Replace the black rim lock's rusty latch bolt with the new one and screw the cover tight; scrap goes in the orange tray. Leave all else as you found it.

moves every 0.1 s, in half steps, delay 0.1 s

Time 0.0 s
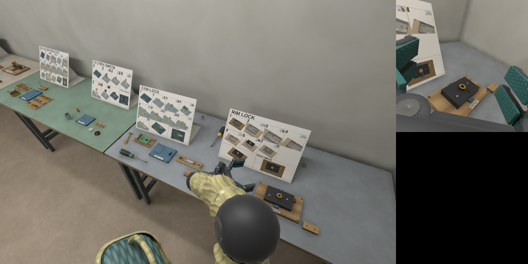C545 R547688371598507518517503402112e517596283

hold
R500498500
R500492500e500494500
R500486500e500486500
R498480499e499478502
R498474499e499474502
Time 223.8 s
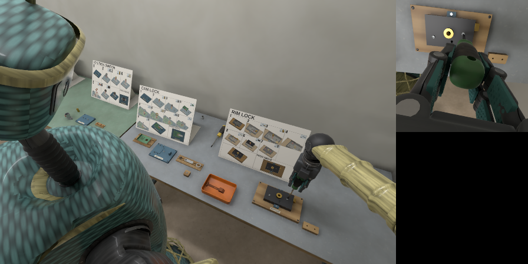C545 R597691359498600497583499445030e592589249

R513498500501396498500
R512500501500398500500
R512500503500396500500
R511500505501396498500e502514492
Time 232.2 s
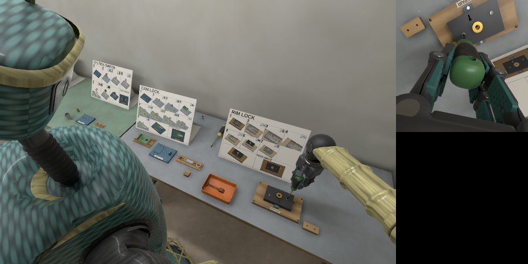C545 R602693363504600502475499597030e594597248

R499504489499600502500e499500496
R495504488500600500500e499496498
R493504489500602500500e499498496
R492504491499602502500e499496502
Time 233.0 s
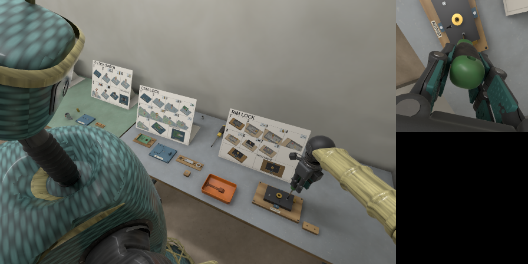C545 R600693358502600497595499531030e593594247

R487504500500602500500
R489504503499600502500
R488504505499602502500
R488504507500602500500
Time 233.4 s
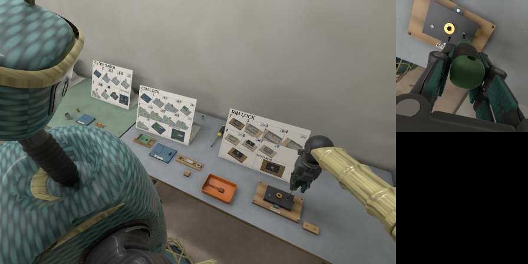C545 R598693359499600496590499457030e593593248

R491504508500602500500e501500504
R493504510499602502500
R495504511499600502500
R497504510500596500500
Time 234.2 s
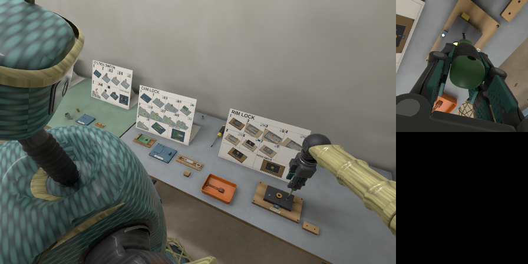C545 R595693363497600500473499404030e593589251

R504504507500574500500
R501504502500542500500
hold
hold
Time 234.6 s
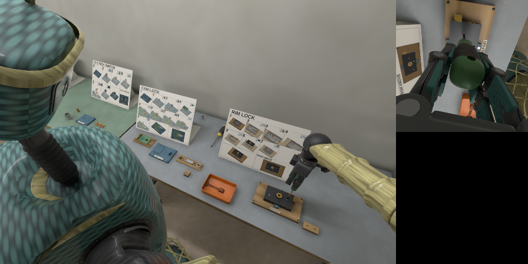C545 R596693364497600502438499421030e592588253

R500502500500498500500
R498500499500492500500
R498492499500492500500
R498482499500494500500
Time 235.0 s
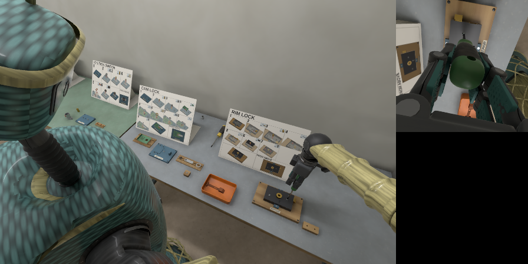C545 R596693364497600502441499419030e592588252

R498464499498492501500
R497452497493482504500
R491456489487466509500
R483470480483452514500e501500511
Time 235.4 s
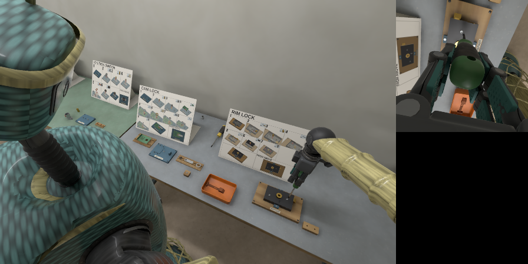C545 R596685363495600498450495414030e592585252

R470486462482442518500
R460496444481440522500
R453500432483442522500
R451502427484444525500
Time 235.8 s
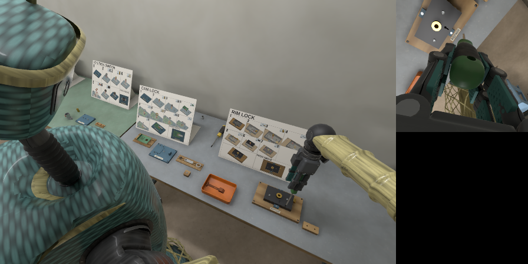C545 R589682354485597481491480403030e592585252

R451504425485444529500
R453508428486442533500
R454512428487442536500e504526480
R457514427488442540500e505532485
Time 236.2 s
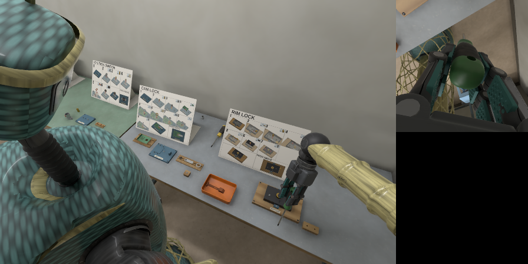C545 R579683338477590464537474411030e592587247

R456516429489444543500e505532485
R460516432489446543500e505532491
R462516439492454541500
R467516449493462538500
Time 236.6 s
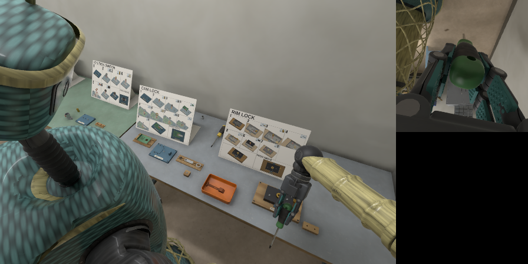C545 R570687323469578447575486436030e593594243

R478514462496474528500
R486508477497484518500e500498506
R493502489
R496500499499496502500
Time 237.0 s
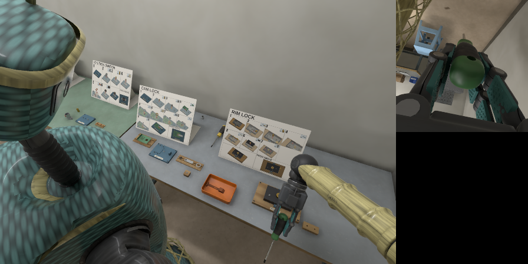C545 R566689315464571439586500450030e593597242

hold
R498500501500500500500
R499498502
R499498502 B500500503
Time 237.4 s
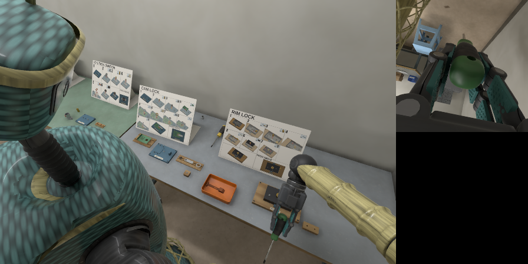C545 R565689315465571439587500450030e593596242

B500500508
B500500515
B500500522
R499500504 B500500529
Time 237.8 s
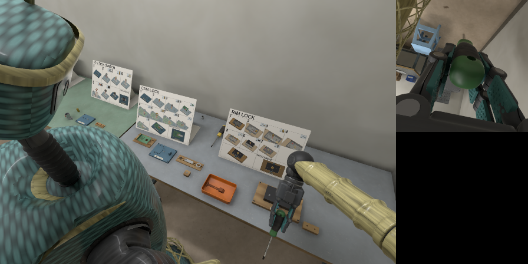C545 R565689320467571438588500453030e594596246

B500500535
B500500541
B500500547
B500500552
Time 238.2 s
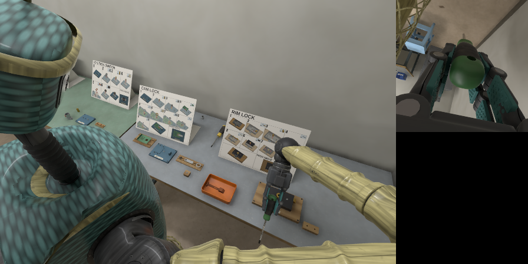C545 R561689336474571434593500463030e598596265

B500500557
R497498503 B500500562
B500500566
B500500570
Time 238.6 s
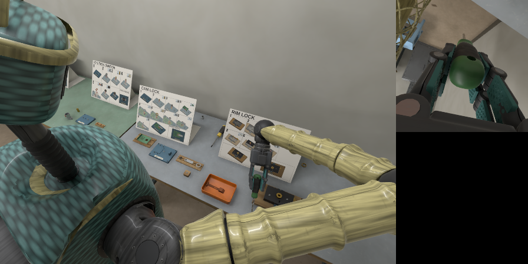C545 R552689361486571431598500480030e601596296

B500500574
B500500577
B500500579
B500500582
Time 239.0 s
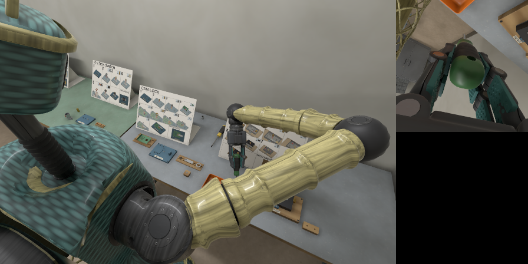C545 R535689389502571429600500502030e597596336

B500500584
R498498501500498500500 B500500585
B500500585
B500500586
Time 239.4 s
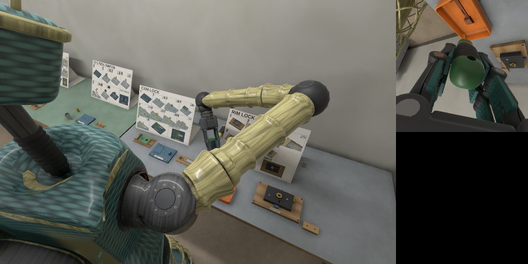C545 R508689415520571432596500528030e582596379

B500500585
B500500584
R499500498 B500500583
B500500580
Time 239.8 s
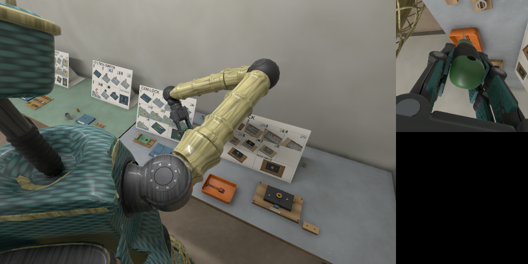C545 R475689434536571439585500552030e556596418

B500500578
B500500576
B500500573
B500500568
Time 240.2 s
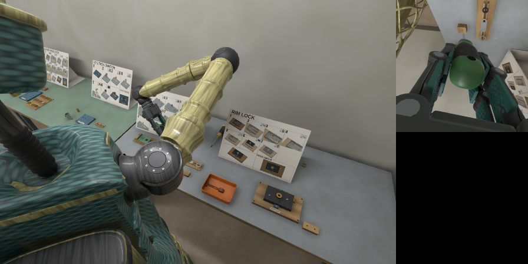C545 R442689443550571450571500570030e524596447

R501498498 B500500564
B500500559
B500500555
B500500550
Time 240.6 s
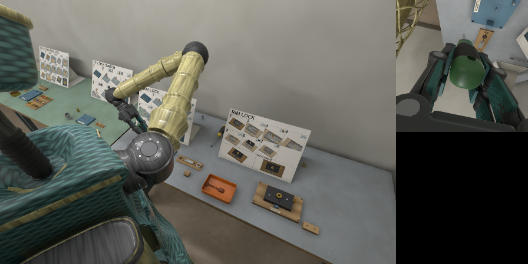C545 R415689445558571460557500582030e493596464

B500500544
R502498501500502500500 B500500538
B500500532
R502500499 B500500525
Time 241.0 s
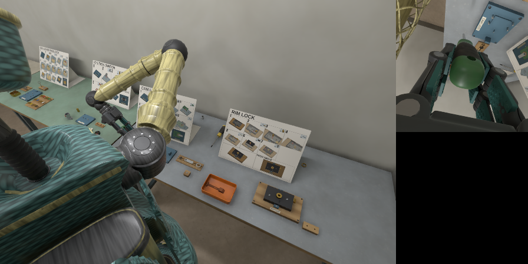C545 R396689443563571467546500589030e470596472

B500500519
B500500513
B500500506
R502498499
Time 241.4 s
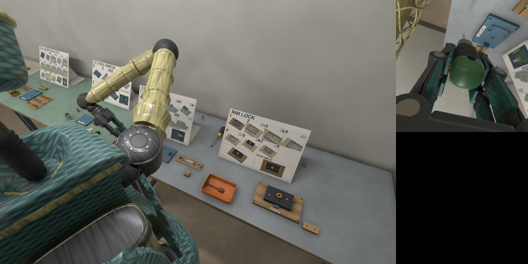C545 R389689441564571470542500591030e459596475

hold
hold
hold
R499526502499500496500
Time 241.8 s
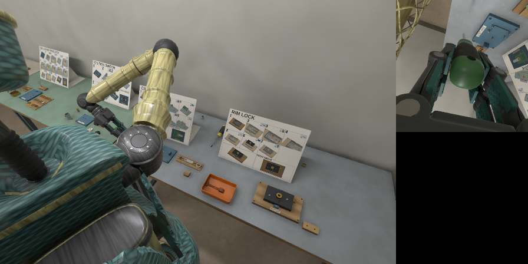C545 R389689441564571470542500591030e459596475

R501552504496502493500
R500548508493502488500
R497532512494502486500e456504502
R495546509496502486500e442500499
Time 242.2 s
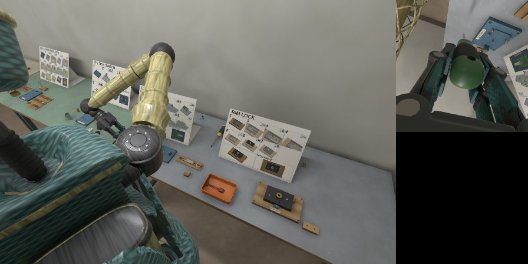C545 R389698443569565467543501590030e455600476

R494570507495502488500
R494574505497502491500
R494562505497502495500
R493546504501500498500
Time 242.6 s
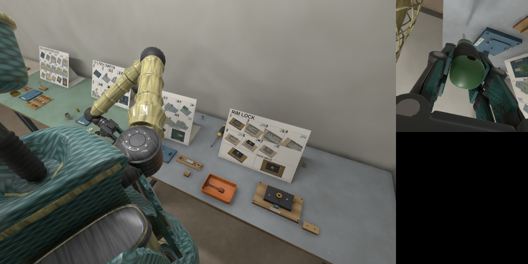C545 R388712444573558463545500590030e443605476

R486534504
R482532505
R479540508
R480546511
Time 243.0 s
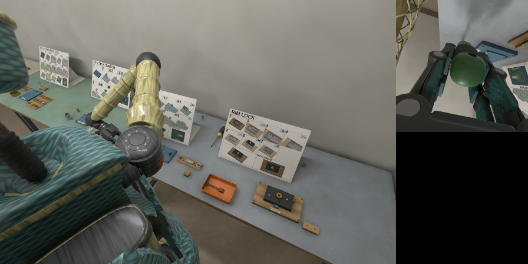C545 R385720446574556464544499590031e436610476

R483550509
R486548504
R489546503
R493538502
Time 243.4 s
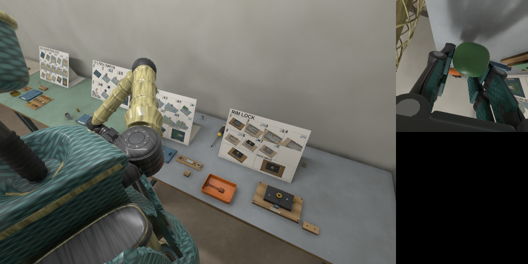C545 R382730448574556463544500590031e430617476

R497528503e498524499
R499516502e504514499
R500506500501500502519
hold
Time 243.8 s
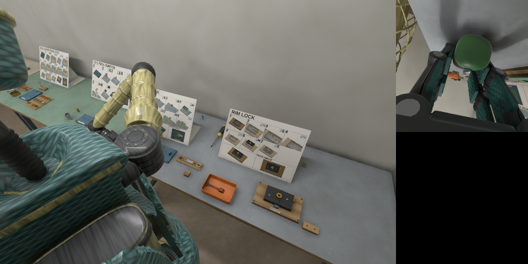C545 R381735448574557463545500590031e428622475

hold
hold
hold
hold
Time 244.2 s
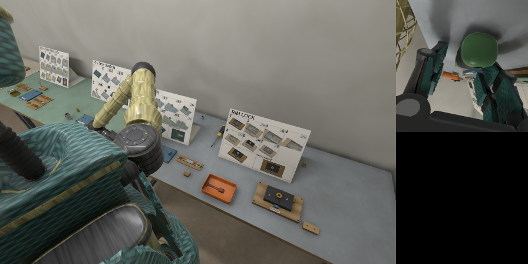C545 R381736448574557464544500590050e428622475

hold
R496476501
R491450502500500500530
R489432503
R491424503
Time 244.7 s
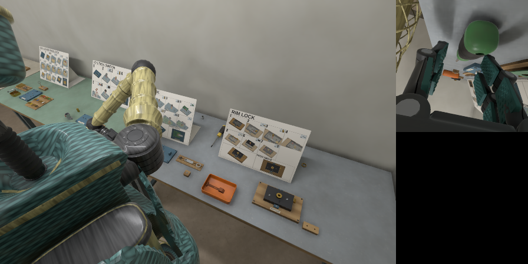C545 R380730448573557464544500590053e429618475

R489414503
R491410503
R493424504e505446497
R495444503e493446494
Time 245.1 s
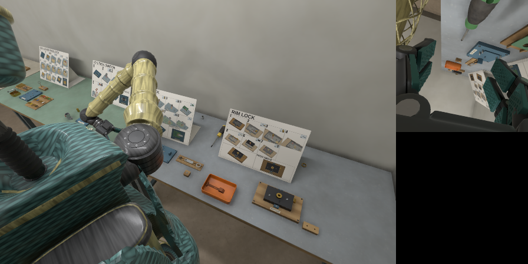C545 R378713449573558464544500590080e432607476

R496470501e489464495
hold
hold
hold
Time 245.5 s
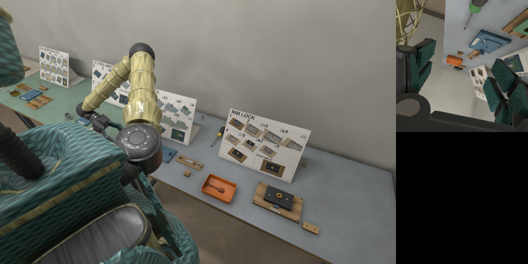C545 R377705450573558464544500590080e431599475

hold
hold
hold
hold
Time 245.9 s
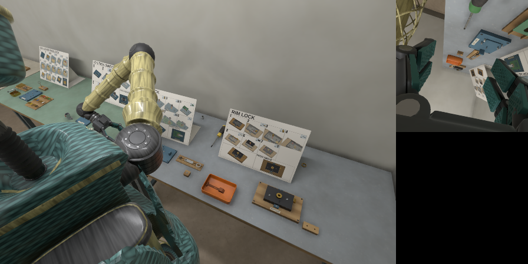C545 R377705450574557464544500590080e431599475

hold
hold
hold
hold
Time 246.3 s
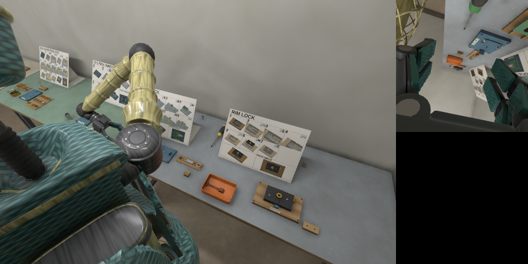C545 R377705450574557464544500590080e431600475

hold
hold
hold
hold
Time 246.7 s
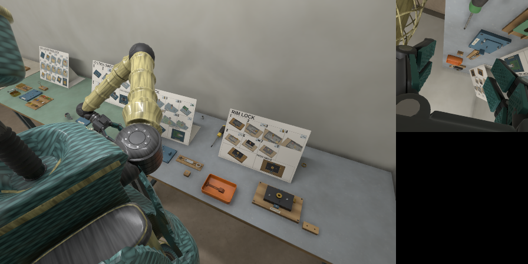C545 R377705450574557464544500590080e431600475

done
